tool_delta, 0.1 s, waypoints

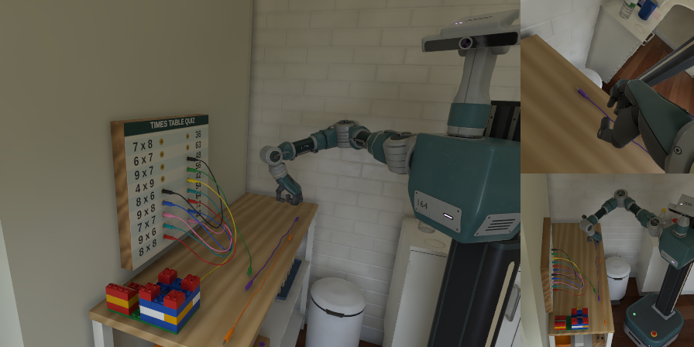R 128 420 1116, -14 97 20, 98 17 -12, 10, tips 17 29 106, 18 65 108, 6 43 74, -10 40 66, -22 39 60. Base. Camera 511, 1 26 97, 100 -5 0

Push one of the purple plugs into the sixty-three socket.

R523547547481507519501t500500500i500500500m500500500r500500501l501500499 B500500500
